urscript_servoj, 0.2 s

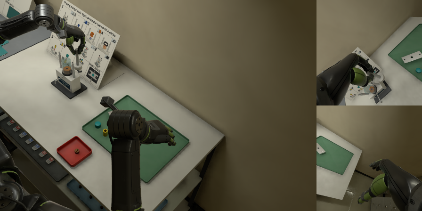R joints 102 64 -50 107 -95 110 -141, 418 -325 1227, 0 0 -100, 100 0 0, 96, tips 15 -12 123, 21 106 124, 4 106 125, -13 107 122, -28 104 102. L joints 86 55 -57 98 69 -89 34, 543 287 1108, 0 0 -100, -100 5 0, 3, tips 15 -37 124, 23 -55 125, 6 -56 125, -10 -43 56, -22 -42 51. Torso joints 405. Base. Camera 9 -709 2017, 50 46 -74, 75 -65 11
servoj([1.7857, 1.1121, -0.8720, 1.8697, -1.6654, 1.9160, -2.4651]) # right
rq_move(0) # right
set_thumb([0.015, -0.012, 0.123]) # right
set_index([0.021, 0.106, 0.124]) # right
set_middle([0.004, 0.106, 0.125]) # right
set_ring([-0.013, 0.107, 0.122]) # right
set_little([-0.028, 0.104, 0.102]) # right
servoj([1.4990, 0.9560, -1.0000, 1.7118, 1.2060, -1.5547, 0.5971]) # left
rq_move(246) # left
set_thumb([0.015, -0.037, 0.124]) # left
set_index([0.023, -0.055, 0.125]) # left
set_middle([0.006, -0.056, 0.125]) # left
set_ring([-0.010, -0.043, 0.056]) # left
set_little([-0.022, -0.042, 0.051]) # left
set_torso([0.405])
set_base([0.000, 0.000, 0.0000])

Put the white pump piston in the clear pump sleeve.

servoj([1.5243, 1.0042, -0.9724, 1.6276, 1.2170, -1.5781, 0.5239]) # left
rq_move(255) # left
set_thumb([0.016, -0.047, 0.121]) # left
set_index([0.023, -0.050, 0.124]) # left
set_middle([0.006, -0.051, 0.123]) # left
set_ring([-0.010, -0.042, 0.056]) # left
set_little([-0.021, -0.041, 0.051]) # left
